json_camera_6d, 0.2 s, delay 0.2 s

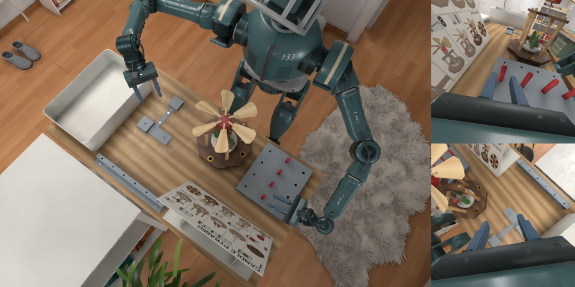R -246 -176 1111, 22 73 65, -91 40 -14, 60. L 233 231 1180, -80 -32 50, 51 -80 30, 29. Base. Camera 2078, -1 -35 -94
{"right": {"position": [-0.246, -0.176, 1.111], "rotation": [0.362, 0.559, -0.746, -0.906, 0.399, -0.140], "gripper": 0.060}, "left": {"position": [0.233, 0.231, 1.180], "rotation": [-0.306, -0.498, -0.811, 0.513, -0.804, 0.300], "gripper": 0.029}, "base": [0.000, 0.000, 0.000]}

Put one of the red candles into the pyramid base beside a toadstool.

{"right": {"position": [-0.254, -0.177, 1.111], "rotation": [0.348, 0.566, -0.747, -0.914, 0.382, -0.136], "gripper": 0.060}, "left": {"position": [0.233, 0.232, 1.180], "rotation": [-0.307, -0.497, -0.811, 0.512, -0.805, 0.300], "gripper": 0.029}, "base": [0.000, 0.000, 0.000]}
